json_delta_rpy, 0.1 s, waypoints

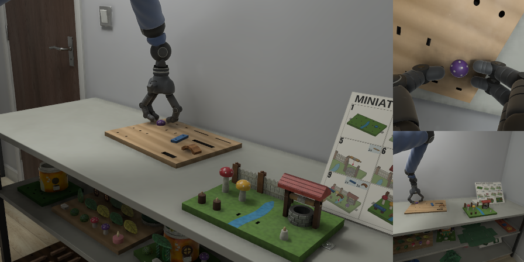R 705 -561 30, -1 -1 -100, 4 100 -1, 45, tips 0 -34 159, 15 33 160, -15 33 160. Base. Camera -589 -1388 475, 85 44 -30, 47 -88 2

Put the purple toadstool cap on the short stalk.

{"arm": {"position": {"x": 0.0, "y": -0.3, "z": -10.0}, "rotation": {"roll": 0.0, "pitch": -0.2, "yaw": 0.0}, "thumb": {"thumb_x": 0.0, "thumb_y": 0.1, "thumb_z": 0.0}, "index": {"index_x": 0.0, "index_y": -0.4, "index_z": 0.3}, "middle": {"middle_x": 0.0, "middle_y": -0.1, "middle_z": 0.1}}, "base": {"forward": -0.1, "left": -0.1, "turn_left": -0.1}}
